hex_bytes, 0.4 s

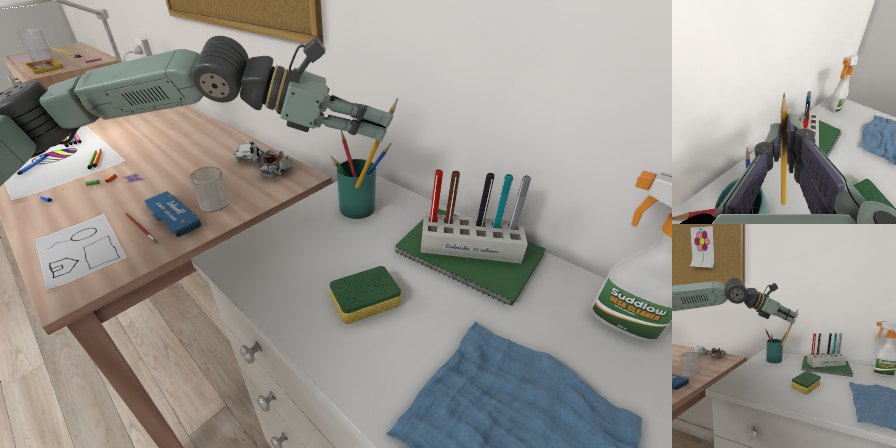R 52 243 581, 93 38 1, -1 3 -100, 7. Camera 461, -3 61 80, 100 5 0

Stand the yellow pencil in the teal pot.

8F96E66A1660ACC88FF61
